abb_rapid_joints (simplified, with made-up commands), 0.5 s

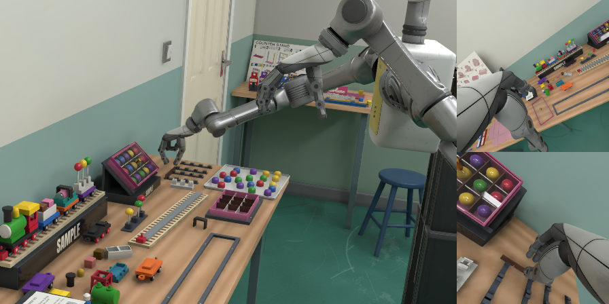R joints 46 47 -63 66 36 -38 54, 786 -392 59, 5 -1 -100, 99 -10 5, 18, tips 16 34 134, 26 68 136, 7 68 136, -11 44 71. L joints -27 76 71 133 96 -96 26, 349 541 506, 0 0 -100, -100 0 0, 104, tips 9 10 133, 25 -112 135, 6 -113 135, -11 -113 131. Torso joints 834. Base. Camera 324 1904 802, 11 -95 -28, -99 -13 8
T_ROB_R: MoveAbsJ [45.8,46.9,-63.1,66.2,36.2,-38.2,54.3], v10, fine, tool0;
T_ROB_R: g_MoveTo 17.8;
T_ROB_R: Set_thumb [15.8,33.9,134.2];
T_ROB_R: Set_index [25.6,67.7,135.6];
T_ROB_R: Set_middle [6.9,68.1,135.6];
T_ROB_R: Set_ring [-10.9,43.7,70.9];
T_ROB_L: MoveAbsJ [-27.5,76.5,70.6,133.0,95.6,-96.0,26.1], v10, fine, tool0;
T_ROB_L: g_MoveTo 103.7;
T_ROB_L: Set_thumb [8.8,9.9,133.1];
T_ROB_L: Set_index [24.9,-112.5,134.8];
T_ROB_L: Set_middle [6.5,-112.6,135.3];
T_ROB_L: Set_ring [-11.4,-113.3,131.3];
Set_torso [834.4];
Set_base [0.0,0.0,0.0];

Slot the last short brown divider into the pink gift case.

T_ROB_R: MoveAbsJ [45.9,46.7,-63.1,66.0,36.1,-38.3,54.3], v10, fine, tool0;
T_ROB_R: g_MoveTo 18.0;
T_ROB_R: Set_thumb [16.1,33.9,134.2];
T_ROB_R: Set_index [25.6,67.3,135.6];
T_ROB_R: Set_ring [-11.0,43.5,70.5];
Set_base [0.0,0.1,0.0];
